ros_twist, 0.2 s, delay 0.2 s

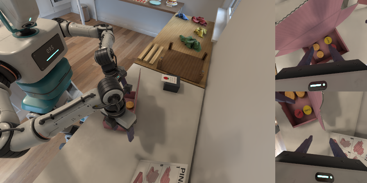R 580 -278 209, 13 -4 -99, 89 -44 14, 76. L 534 -68 176, 32 -1 -95, -33 -94 -10, 66. Base. Camera 636 -482 740, -5 64 -77, 98 16 8

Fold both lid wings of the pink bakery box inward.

right_twist: {linear: {x: 0.050, y: 0.135, z: 0.080}, angular: {x: 0.02, y: 0.35, z: 0.99}}
right_gripper: {position: 0.076}
left_twist: {linear: {x: -0.012, y: 0.188, z: 0.136}, angular: {x: 0.25, y: 0.31, z: -1.06}}
left_gripper: {position: 0.066}
cmd_vel: {linear: {x: 0.000, y: 0.000}, angular: {z: 0.00}}
